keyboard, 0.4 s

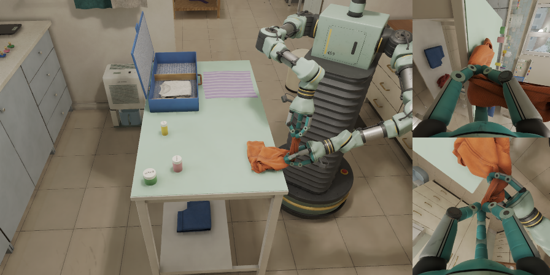R 344 839 973, -13 94 -32, 98 17 11, 0, tips 0 -8 147, 6 5 147, -7 4 147. L 336 979 973, -94 34 -9, -24 -82 -53, 0, tips 0 5 148, 5 -3 148, -5 -3 149. Base. Camera 1855, 0 66 75, 100 1 0

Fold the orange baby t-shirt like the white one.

R> d3 r1 z46 L> d4 w1 z56
